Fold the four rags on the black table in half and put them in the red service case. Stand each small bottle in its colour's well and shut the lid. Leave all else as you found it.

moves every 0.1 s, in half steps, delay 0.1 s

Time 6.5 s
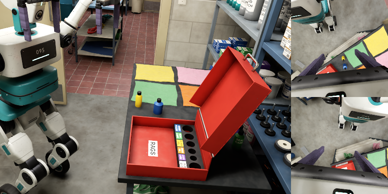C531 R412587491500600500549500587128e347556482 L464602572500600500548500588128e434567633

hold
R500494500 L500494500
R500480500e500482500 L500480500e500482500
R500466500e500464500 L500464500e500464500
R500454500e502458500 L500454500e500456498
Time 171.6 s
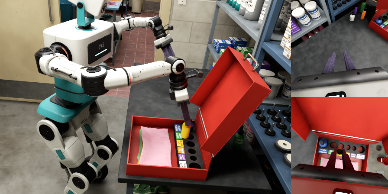C531 R562662470534594499499499400021e470605442 L558654599550581470448500414032e483620679

R526522491
R516518497
R506510500
hold
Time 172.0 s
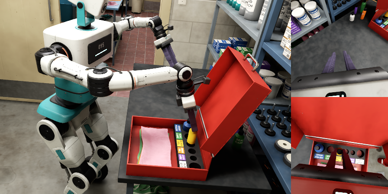C531 R568666468534594499498500400021e474608445 L558654599550581470448500414032e483620679

hold
hold
R500506500
R500514500
R500518500
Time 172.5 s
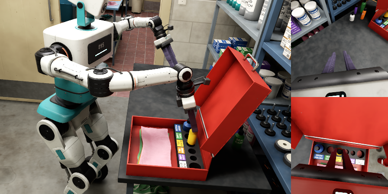C531 R569667468535594499498500400021e474608445 L558654599550581470448500414032e483620679

R500518500
hold
hold
hold
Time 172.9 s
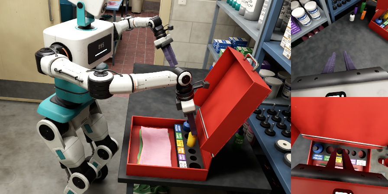C531 R569671468535594499498500400021e474610445 L558654599550581470448500414032e483620679

hold
R500504500
R500508500
R500514500
R500518500
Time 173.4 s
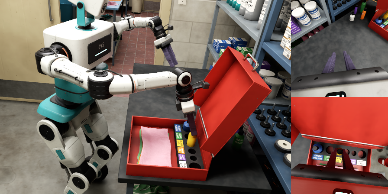C531 R569671468535594499498500400021e474610445 L558654599550581470448500414032e483620679

R500518500
R500518500
R500514500
R500510502
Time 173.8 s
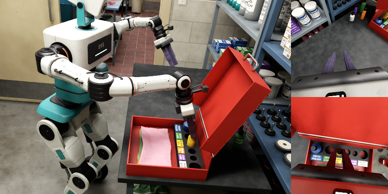C531 R569675468535594499498500400021e474612445 L558654599550581470448500414032e483620679

R500504502
hold
R500502500
hold
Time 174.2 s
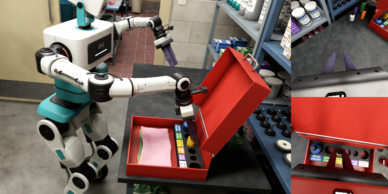C531 R569677468535594499498499400021e474613445 L558654599550581470448500414032e483620679

R500502500500500502511
hold
hold
hold
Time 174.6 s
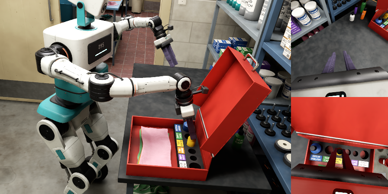C531 R569677468534594499498499400023e474613446 L558654599550581470448500414032e483620679

hold
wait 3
R496488500e494484496
R490474500e492478492
R484456499
